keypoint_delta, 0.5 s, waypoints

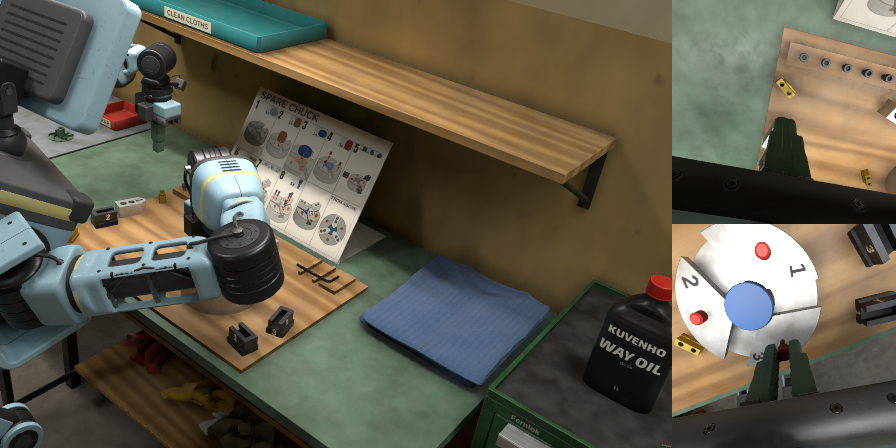R -160 783 1147, 1 100 0, 63 -1 -77, 13. L -342 734 1550, 0 100 0, 77 0 -63, 0. Base. Camera 893, 6 50 86, 99 -11 0

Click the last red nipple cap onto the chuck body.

R497508500506500490490500510 L501499500500501501500501501 B500500500
